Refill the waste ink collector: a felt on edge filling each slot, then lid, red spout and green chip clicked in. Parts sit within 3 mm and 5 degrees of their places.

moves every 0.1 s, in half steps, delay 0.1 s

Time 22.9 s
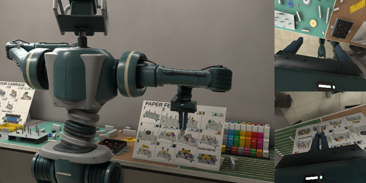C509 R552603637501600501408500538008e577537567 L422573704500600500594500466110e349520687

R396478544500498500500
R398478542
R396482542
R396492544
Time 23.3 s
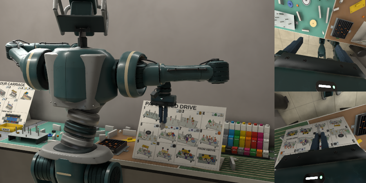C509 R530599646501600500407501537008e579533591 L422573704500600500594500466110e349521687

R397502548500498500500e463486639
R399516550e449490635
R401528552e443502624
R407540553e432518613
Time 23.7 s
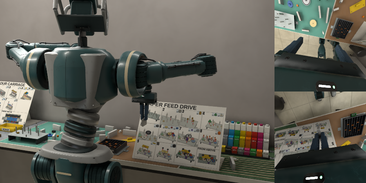C509 R508599656501600500407501536008e572530620 L422573704500600500594500466110e349521687

R413548552502498502500
R415556552
R417558554502498500500
R419560555
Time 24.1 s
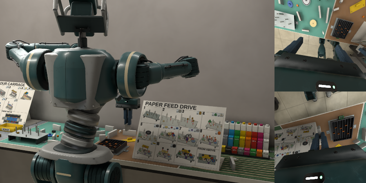C509 R489608667500600500406500535008e557535642 L422573704500600500594500466110e349521687

R421562553502498500500e416540558
R427562550e424540545
R436560545e431538534
R460550529
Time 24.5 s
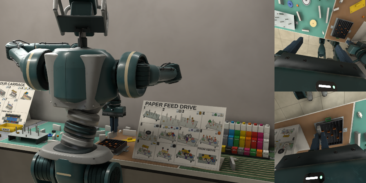C509 R472621678500600500406500534008e539544655 L422573704500600500594500466110e349521687

R480540516
R495522507
hold
hold
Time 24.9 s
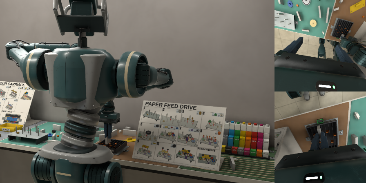C509 R466629682500600500406500534008e532550658 L422573704500600500594500466110e349521687

hold
R502500500
hold
R502500500
R502500500
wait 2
R502502504500500502500
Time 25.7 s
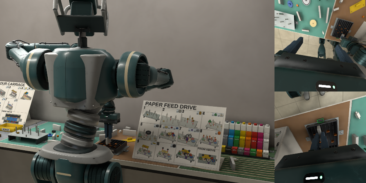C509 R466629682500600500406500534008e532550657 L422573704500600500594500466110e349521687

R503506508502500502500
R501512508
R500518504
R500524500
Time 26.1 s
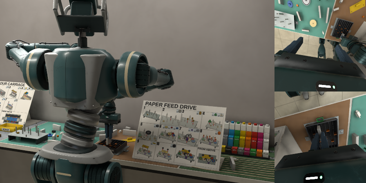C509 R467631683499600501406499534008e533550657 L422573704500600500594500466110e349521687

R500526500
R500524500
R500522500
R500524500
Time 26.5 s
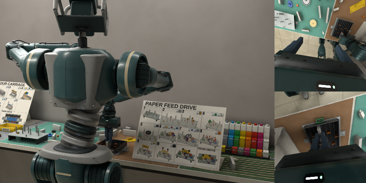C509 R467635683499600501406499534008e532553657 L422573704500600500594500466110e349521687

R502528502498500502511
R500510502
hold
hold
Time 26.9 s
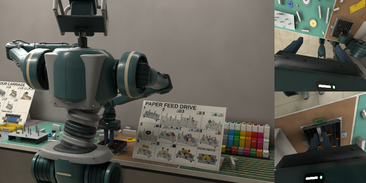C509 R467639683499600501406499534019e531556657 L422573704500600500594500466110e349521687

hold
hold
R502480496
R507460489
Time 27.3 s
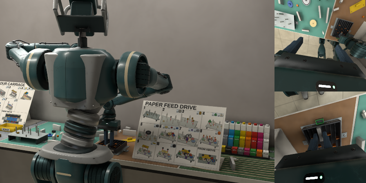C509 R467639683499600501406499534019e531555657 L422573704500600500594500466110e349521687

R526454465502498502500e544464487
R546458439502496504500
R560468421501496506500
R567480413501496506500
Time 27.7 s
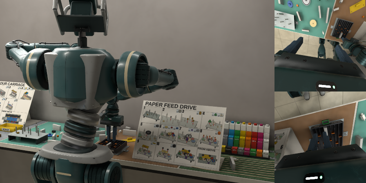C509 R472630676497600502406497533019e540549653 L422573704501600500594499466110e349521687

R576488419500496504500
R586492424500496504511e586478422
R593494435501496506500
R598498443501496506500
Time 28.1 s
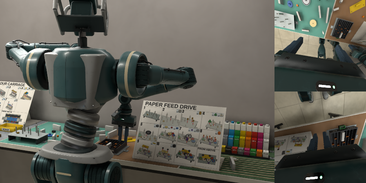C509 R488627659493600503405493530019e559545639 L422573704500600500594499466110e349521687

R603500450499496506500
R604502456499496506500
R606502458501496506500
R606504460502496504500
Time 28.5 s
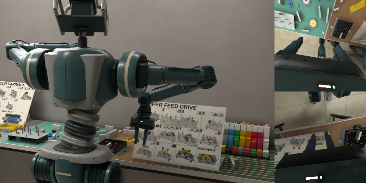C509 R509627648488599504404488527030e575542613 L422573704500600500594499466110e349521687

R606504460502496504500
R608502461502496504500
R608502461501496506500
R606504460501496506500
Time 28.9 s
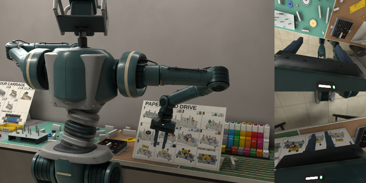C509 R532627639485599505404484524030e579539583 L422573704500600500594499466110e349521687

R605504462502496504500
R608502461502496504500
R608502461502496504500
R608504461502496504500
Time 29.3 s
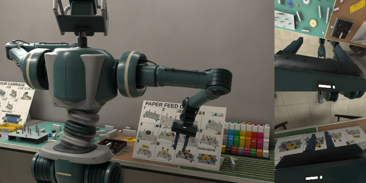C509 R554628631480598505404480522030e576539562 L422573704500600500594499466110e349521687

R605504462502494504500
R608502461500494504500
R609502463500496504500
R611504469502496504500
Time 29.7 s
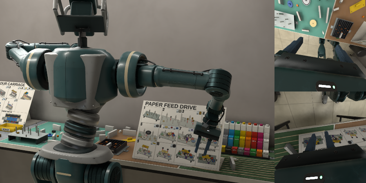C509 R577628622476597505405476518030e573539556 L422573704500600500594499466110e349521687

R611504485502496504500
R612504504500496504500
R605506533500494504500
R592510557500494504500
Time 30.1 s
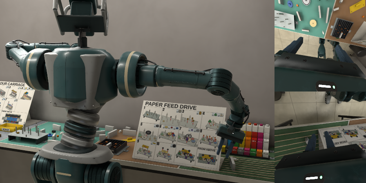C509 R600629618472596505405471516030e576539564 L422573704500600500594500466110e349521687

R568518569500496504500
R550528569502498502500
R526536550502498500500
R503538525500498500500
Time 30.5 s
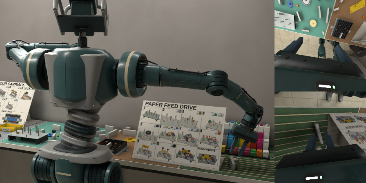C509 R615632631468595505406467513030e579545590 L422573704500600500594500466110e349521687

R495528507
hold
hold
hold
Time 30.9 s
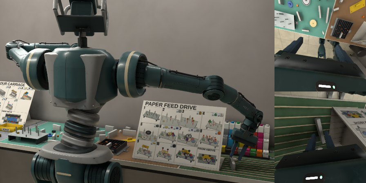C509 R616638634467594504406467512030e578550596 L422573704500600500594500466110e349521687

hold
hold
R498500500
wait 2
R500500498
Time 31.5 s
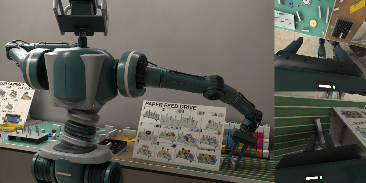C509 R615638634468595504406467512030e578550596 L422573704500600500594500466110e349521687

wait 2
R496510502
R492518501
R490524501500498500500
R492520503
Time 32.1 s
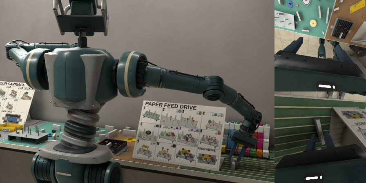C509 R615640634468595504406467512030e578551596 L422573704500600500594500466110e349521687

R496514503
R498506502
hold
hold
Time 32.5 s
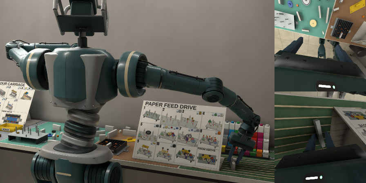C509 R613643634468595504406467511030e577552597 L422573704500600500594500466110e349521687

hold
R500500500500500500470
hold
hold
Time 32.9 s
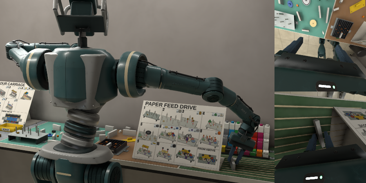C509 R613643634468595504406467511022e577552597 L422573704500600500594500466110e349521687

hold
hold
hold
hold
hold
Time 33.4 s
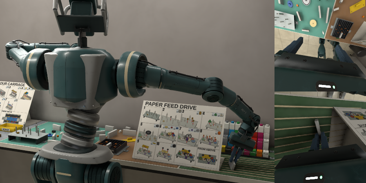C509 R613642634468595504406467511008e577552597 L422573704500600500594500466110e349521687

R506484499
R513464495
R514436484
R506424468
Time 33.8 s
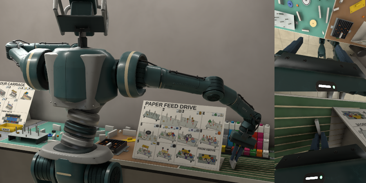C509 R615639634468595504406468511008e578550596 L422573704500600500594500466110e349521687

R487432442
R464454419
R445476407498490500500
R434492409498478500500
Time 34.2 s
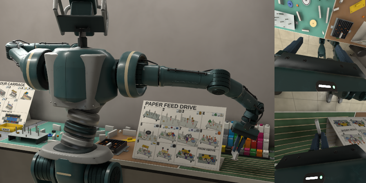C509 R612626623469595504406468511008e579541576 L422573704500600500594500466110e349521687

R421498422500464498500
R409498439500456498500e466494415
R399496468500452498500e469500438
R392496493500452498500
